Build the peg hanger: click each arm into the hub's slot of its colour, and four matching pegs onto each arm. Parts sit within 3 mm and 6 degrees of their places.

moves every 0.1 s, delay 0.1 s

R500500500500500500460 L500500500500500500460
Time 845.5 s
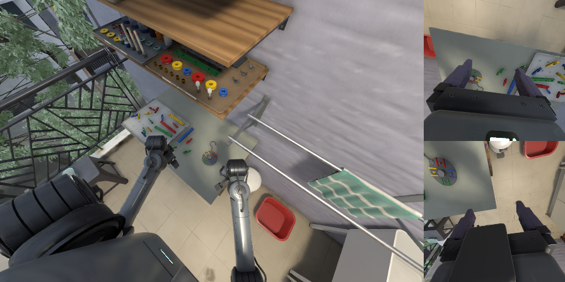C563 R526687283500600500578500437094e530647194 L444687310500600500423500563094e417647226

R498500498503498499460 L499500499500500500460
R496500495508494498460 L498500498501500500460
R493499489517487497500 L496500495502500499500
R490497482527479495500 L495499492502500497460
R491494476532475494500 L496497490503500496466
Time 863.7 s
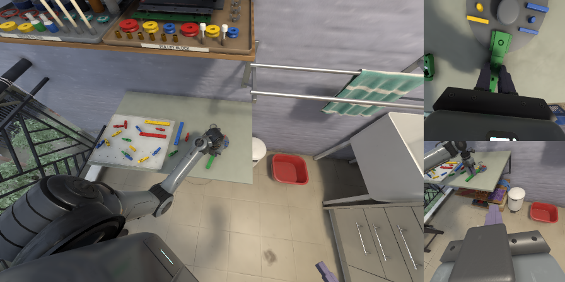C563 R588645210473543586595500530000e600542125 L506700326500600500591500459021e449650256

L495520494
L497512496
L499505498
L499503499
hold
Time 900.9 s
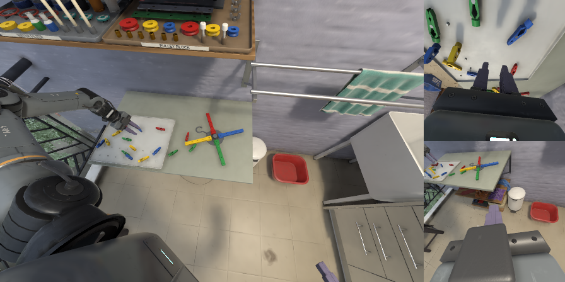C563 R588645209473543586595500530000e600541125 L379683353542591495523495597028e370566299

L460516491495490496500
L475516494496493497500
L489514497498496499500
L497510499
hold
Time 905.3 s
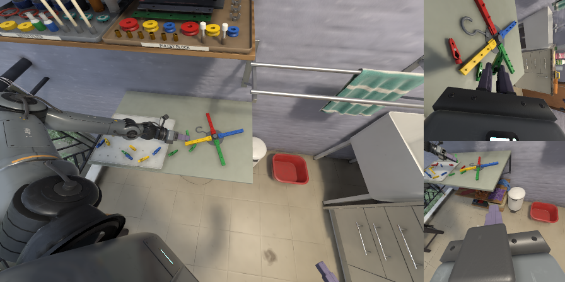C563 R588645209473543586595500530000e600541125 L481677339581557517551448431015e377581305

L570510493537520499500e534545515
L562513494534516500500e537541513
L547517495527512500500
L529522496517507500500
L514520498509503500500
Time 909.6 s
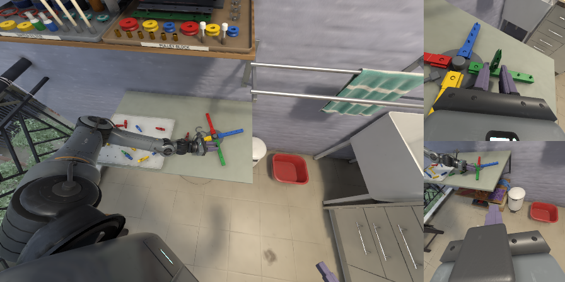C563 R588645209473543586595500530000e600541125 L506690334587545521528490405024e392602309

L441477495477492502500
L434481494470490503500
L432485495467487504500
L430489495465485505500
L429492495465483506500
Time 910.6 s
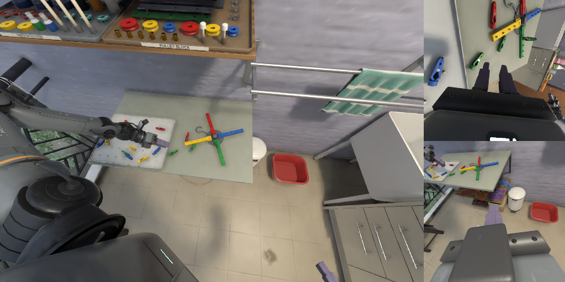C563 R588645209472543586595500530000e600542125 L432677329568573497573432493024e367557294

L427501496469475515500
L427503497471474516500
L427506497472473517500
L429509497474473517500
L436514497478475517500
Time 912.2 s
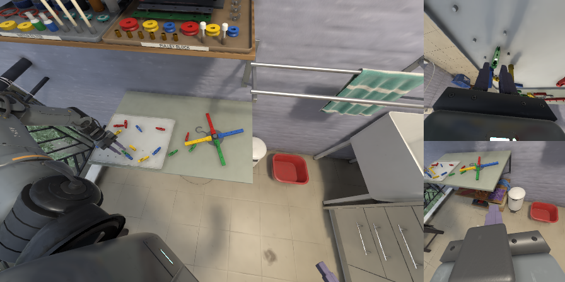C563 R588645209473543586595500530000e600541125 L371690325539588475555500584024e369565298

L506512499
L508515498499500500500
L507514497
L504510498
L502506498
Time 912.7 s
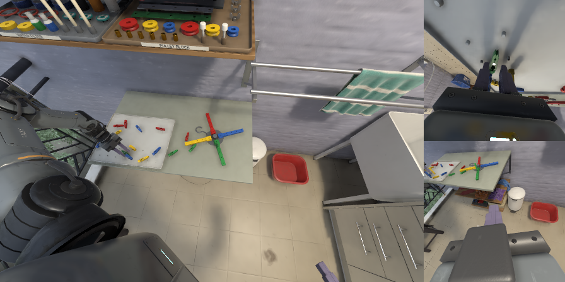C563 R588645209473543586595500530000e600541125 L374697325539588474555500584024e370570300

hold
hold
hold
L500500500500500500476
hold
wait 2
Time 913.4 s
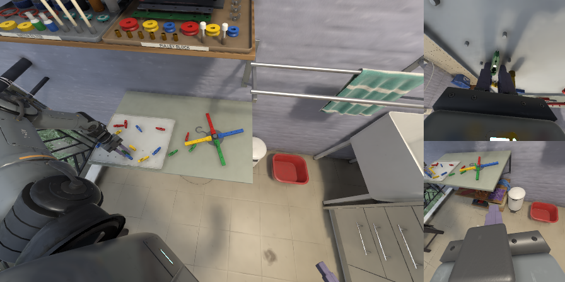C563 R588645209473543586595500530000e600541125 L375698324539588474555500584016e370570300

hold
hold
L500495500
L500487500
L501473501501501499500
L505457501501502498500
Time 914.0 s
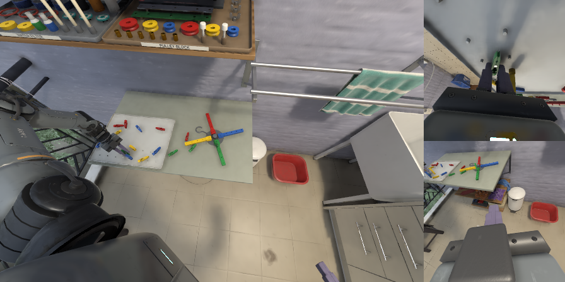C563 R588645209473543586595500530000e600541125 L375694324539588474555500583015e369565298

L520453501506507495500
L545463501513517488500
L564475500518524484500e494479485
L570484500521525484500
L571489501524525484500
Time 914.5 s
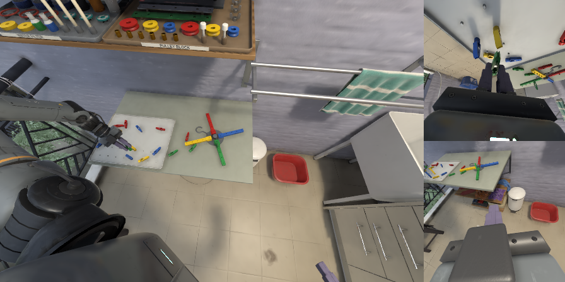C563 R588645209473543586595500530000e600541125 L396674325549585481573472562015e366549290

L572493502526525484500
L572496502527524485500
L572498501528523487500
L572499501529522488500
L572500502530522489500
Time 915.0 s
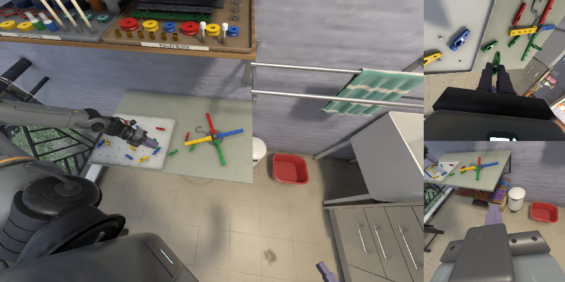C563 R588645209473543586595500530000e600541125 L436671325565576496576435501015e367554293

L571501502531521490500
L570503501532519491500
L570505501533518492500
L570507501534517494500
L570509501534516495500
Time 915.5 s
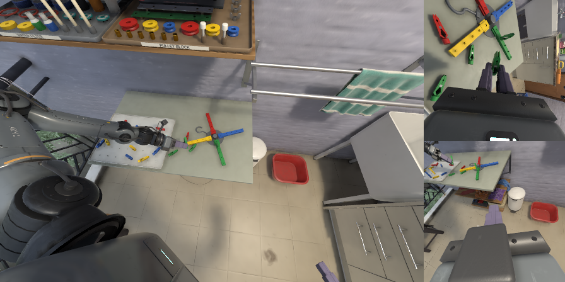C563 R588645209473543586595500530000e600541125 L479673326579560512550448431015e374576303

L569512501534515496500
L564516501533513497500e537552514
L557520501530511498500
L543522501523507499500
L525524500514504500500
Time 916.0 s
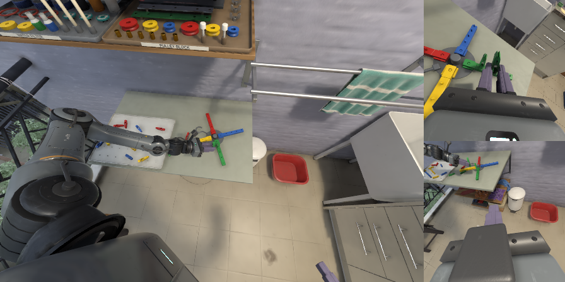C563 R588645209473543586595500530000e600541125 L512682327586545523529494404015e393602309

L510522500507502500500
L502515501
L499508501
hold
hold
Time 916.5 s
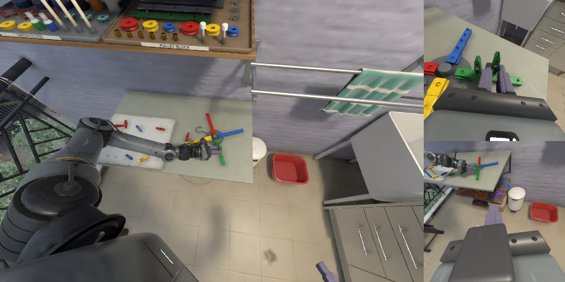C563 R588645209473543586595500530000e600541125 L514689327587544524527500404015e397608309

L500500500
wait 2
L500503500502502501500
L500505500503504501500
L500506500502503501500
L500505500
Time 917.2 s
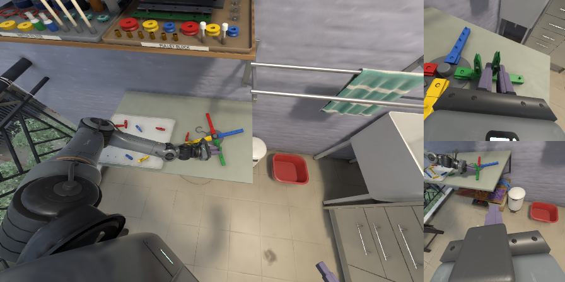C563 R588645209473543586595500530000e600541125 L514691327587544522524503403015e398609309

L500505500
L500504500
hold
hold
hold
L499507500
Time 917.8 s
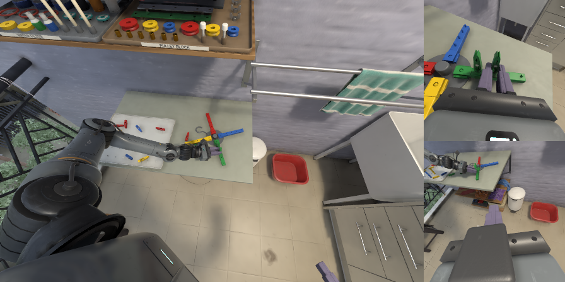C563 R588645209473543586595500530000e600541125 L514692327587544522524503403015e399609309

L499513499
L498514499
L497517499
L497517498
L498516499
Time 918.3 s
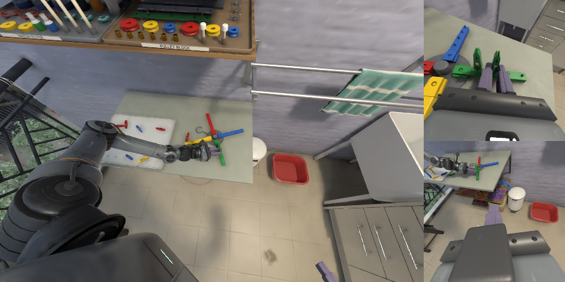C563 R588645209473543586595500530000e601542125 L515693327589540523523503403015e399612307

L498509499
L499503499
L499501499
hold
hold
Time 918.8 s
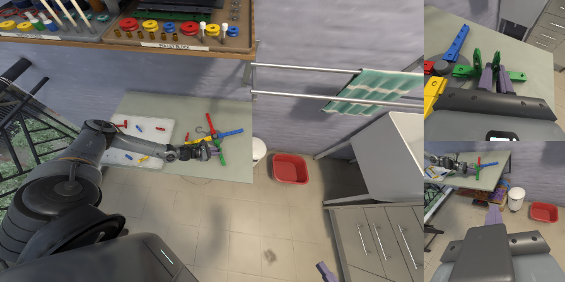C563 R588645209473543586595500530000e600541125 L514693327587544523524503403015e399610308

hold
L499501499500500501513
hold
hold
hold
hold
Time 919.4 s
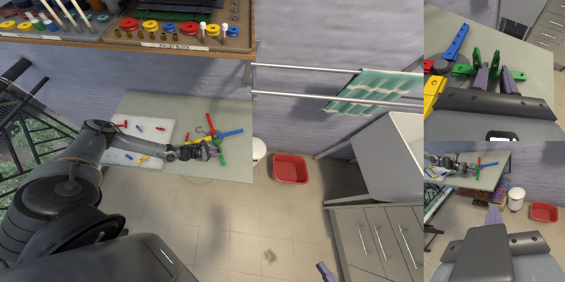C563 R588645209473543586595500530000e600541125 L514693327587545523524503403028e399610308

hold
L496498500
L489494498
L475487499494498500500
L459479505483494500500
L446478515471488501500
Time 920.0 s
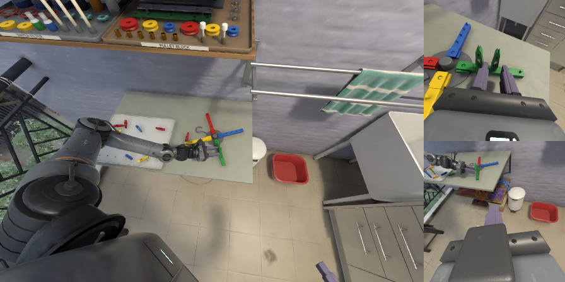C563 R588645209473543586595500530000e600541125 L506689327586546522526496404028e390601308

L439482523460483502500
L437487527455479503500
L438491529454476504500
L440495529455473506500
L441497530456472508500
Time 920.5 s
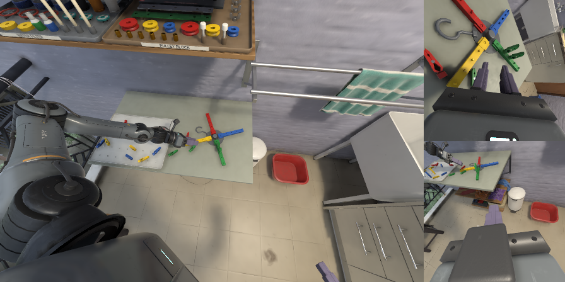C563 R588645209473543586595500530000e600541125 L473681340577563510558437448028e376578305

L442499530458470509500
L443500530460468510500
L443502529462467512500
L444504529463466514500
L448506529466466515500
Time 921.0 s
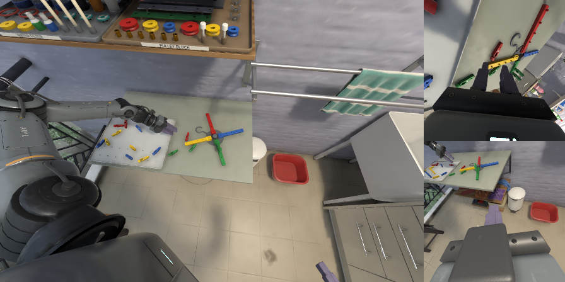C563 R588645209473543586595500530000e600541125 L440681356561579496573446541028e376575305

L453509527470467515500
L461512521475471513500e527522519
L471513516481477511500e531519519
L481512512488484509500e528518516
L490513506492491506500e525514512
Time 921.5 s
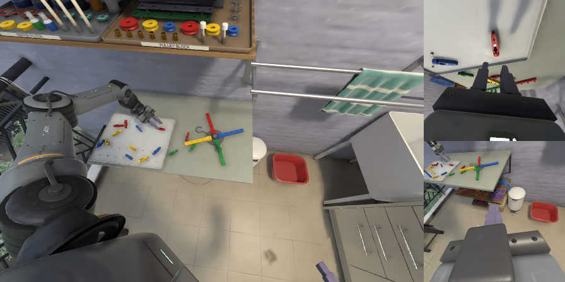C563 R588645209473543586595500530000e600541125 L418686369546587484541494591028e389586314

L496512503496495504500e518511508
L499509502e509508504
L499506500499499501500
L500503500
hold
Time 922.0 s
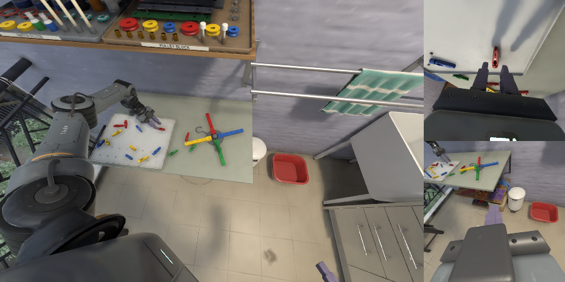C563 R588645209473543586595500530000e600541125 L416690369544588483536500593028e395590316

hold
hold
hold
L503506499
L506511498
L507514497
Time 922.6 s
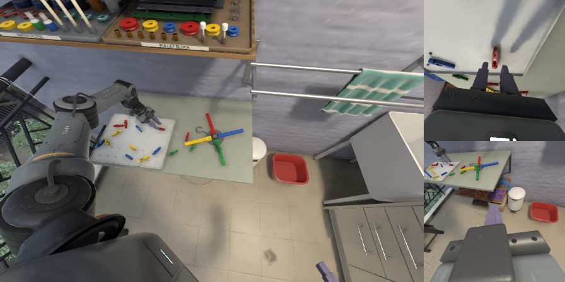C563 R588645209473543586595500530000e600541125 L417692369544588483536500593028e396591316

L507514497501500501500
L504510498
L502506499500500500500
hold
hold
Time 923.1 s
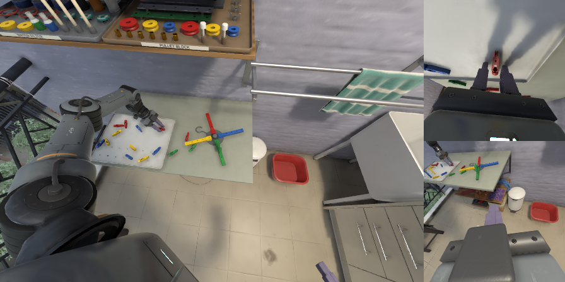C563 R588645209473543586595500530000e600541125 L420698368544588483536500593028e397594316

hold
L500500500500500500472
hold
L500500500
hold
hold
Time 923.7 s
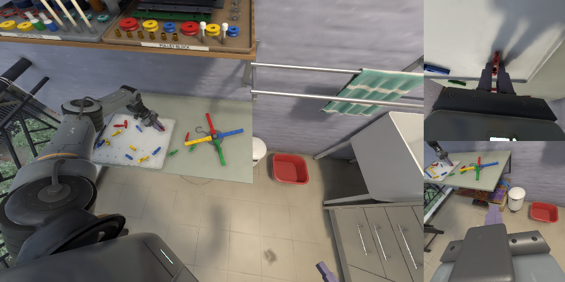C563 R588645209473543586595500530000e600541125 L420698368544588483537500593015e397594316

hold
L500499500
L500492500
L503484501502502499500
L514476506509512495500
L527472511517522489500
L539475516523529486500
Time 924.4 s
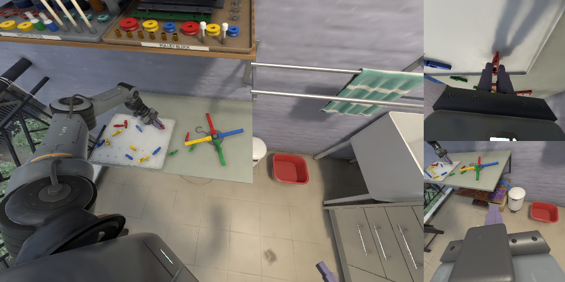C563 R588645209473543586595500530000e600541125 L426688370548587487552484584015e390587314

L544483517528532485500
L545488518531533485500
L544491518533532486500
L545493518535530488500
L545495518536529490500
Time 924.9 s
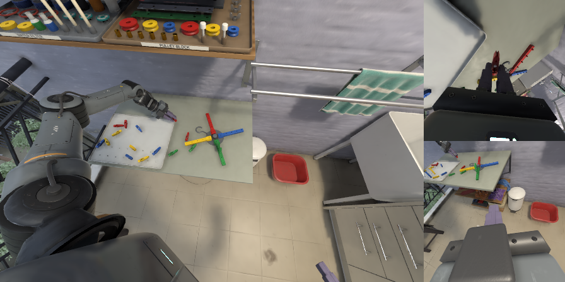C563 R588645209473543586595500530000e600541125 L451681380565576501574435517015e390587314

L544497518538528491500
L544498518539527492500
L544499518540525494500
L544501519541523495500
L544503519542522496500
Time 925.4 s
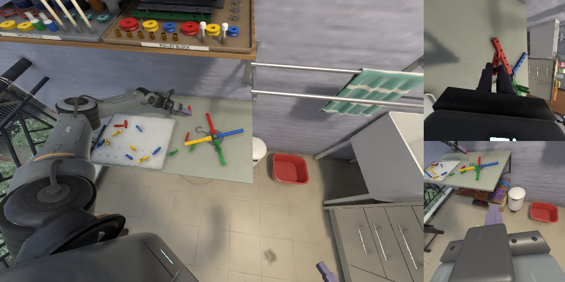C563 R588645209473543586595500530000e600541125 L473680389577562513556442441015e399594317

L542506518543520497500
L539510516540517498500
L532515513533513500500
L520516508521507500500
L508516503510503500500
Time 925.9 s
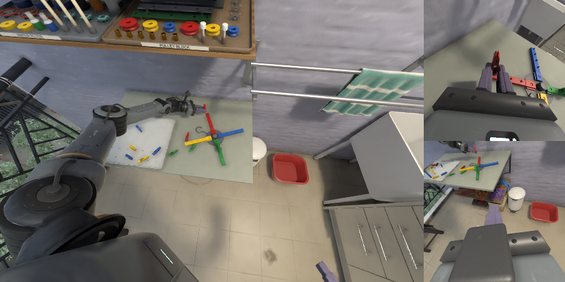C563 R588645209473543586595500530000e600541125 L494685398586545525528500404015e417607318

L501512501
L500507501
hold
hold
hold
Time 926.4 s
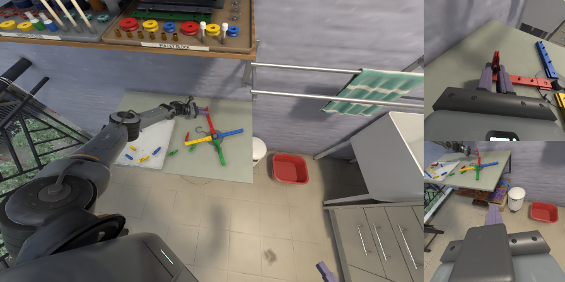C563 R588645209473543586595500530000e600541125 L494689398586544525527503404015e421610317

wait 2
L500502500502501501500
L499504501504502501500
L500505501503501501500
L500505500
L500504500
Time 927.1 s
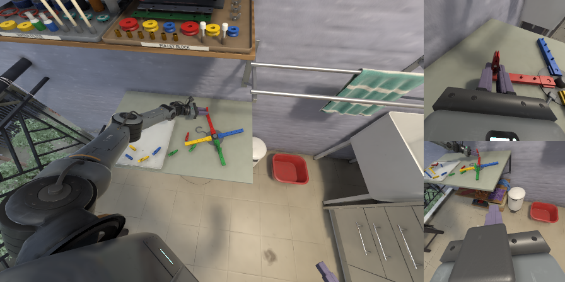C563 R588645209473543586595500530000e600541125 L494691398586544526526507404015e423611316

L500504500
hold
hold
hold
L499506500
